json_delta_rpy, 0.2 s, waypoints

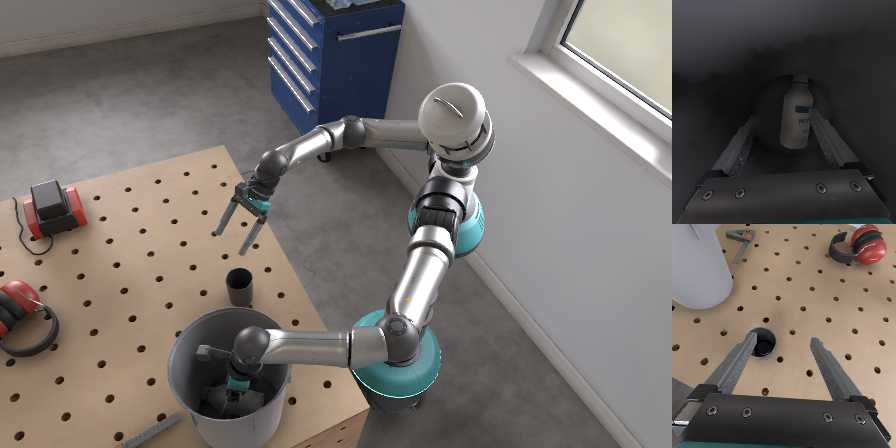R 504 253 1087, 28 59 -75, 91 -42 1, 80. L 357 596 1009, 25 12 -96, 28 -96 -5, 72. Camera 85 963 2094, 14 -64 -75, -95 -30 8

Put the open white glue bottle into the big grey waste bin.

{"left": {"position": {"x": -0.1, "y": -1.6, "z": 8.4}, "rotation": {"roll": 0.3, "pitch": -1.0, "yaw": 0.0}}}
